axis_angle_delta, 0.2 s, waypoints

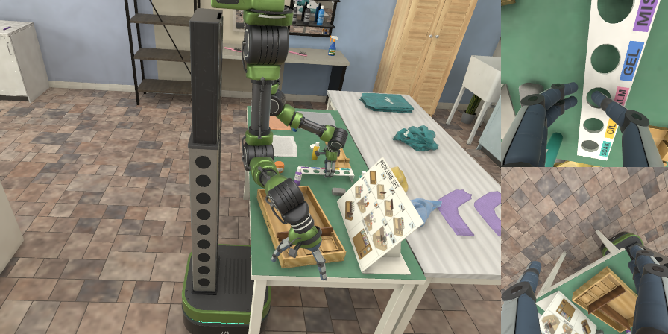R 208 -621 1075, 0 0 -100, -88 47 0, 126, tips 0 -75 146, 12 74 147, -12 74 147. L 481 163 867, 1 -11 -99, -1 99 -11, 20, tips 0 19 146, 12 -18 147, -12 -18 146. Base. Camera 10 -1308 1866, 4 83 -56, 100 -1 7

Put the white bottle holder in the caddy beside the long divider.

right position: 0.0 0.0 0.0
left position: 0.0 0.0 0.0; gripper: 1.0; thumb: 0.0 -0.5 0.0; index: 0.0 0.5 0.0; middle: 0.0 0.5 0.0
base: 0.0 0.0 0.0
